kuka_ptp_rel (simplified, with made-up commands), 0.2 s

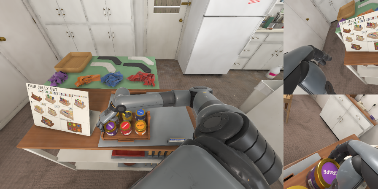R joints 34 55 -54 118 72 -53 -22, 470 -67 113, 0 0 -100, 19 98 0, 66, tips 11 5 123, 27 87 124, 6 88 124, -14 42 56. L joints -3 65 43 133 77 -103 25, 416 421 445, 0 0 -100, -100 0 0, 96, tips 17 13 122, 29 -106 123, 6 -107 125, -18 -107 121. Torso joints 738. Base. Head -35 46. Camera 116 -45 694, 57 -40 -72, -57 -82 0

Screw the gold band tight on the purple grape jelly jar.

R: PTP_REL {A1 0.03, A2 0.18, A3 0.19, A4 0.46, A5 -0.20, A6 -0.09, A7 0.61}
R: GRIP(74.6)
R: SET_thumb({thumb_x 0.8, thumb_y -6.0, thumb_z 0.0})
R: SET_index({index_x 0.2, index_y 4.7, index_z 0.1})
R: SET_middle({middle_x 0.0, middle_y 4.5, middle_z 0.0})
R: SET_ring({ring_x -0.1, ring_y -1.0, ring_z 2.1})
L: PTP_REL {A1 -0.10, A2 -0.16, A3 0.22, A4 0.07, A5 0.02, A6 -0.09, A7 -0.10}
